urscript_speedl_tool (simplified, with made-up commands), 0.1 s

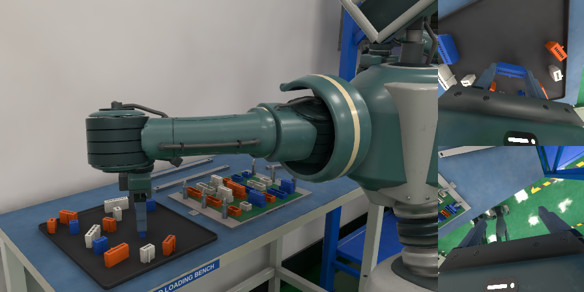R 476 212 1256, 0 100 0, 90 0 43, 110. L -172 435 864, 0 100 0, 19 0 -98, 59. Base. Camera 483, 0 29 96, 100 -1 0

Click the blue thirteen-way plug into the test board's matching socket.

right: speedl(in_tool([0.000, 0.000, 0.000, 0.00, 0.00, 0.00]), a=5)
right: rq_move(0)
left: speedl(in_tool([0.059, -0.037, -0.168, 0.01, -0.01, -0.13]), a=5)
left: rq_move(141)
set_base([0.000, 0.000, 0.00])
